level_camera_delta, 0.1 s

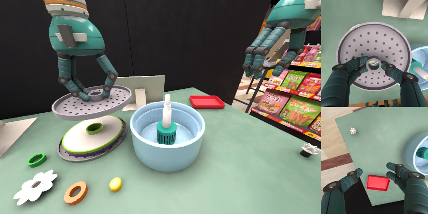R 267 56 278, -1 100 0, -98 0 -19, 55, tips 0 -36 146, 12 35 147, -12 35 147. L -162 104 250, 0 100 1, 98 0 19, 25, tips 0 22 145, 12 -21 146, -12 -20 147. Base. Head -11 30. Camera 250, 0 50 87, 100 0 0

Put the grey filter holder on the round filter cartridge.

R500500500500500500501t500500500i500500500m500500500 L468539504500500500485t500484494i500513496m500514495 B500500500 E501500
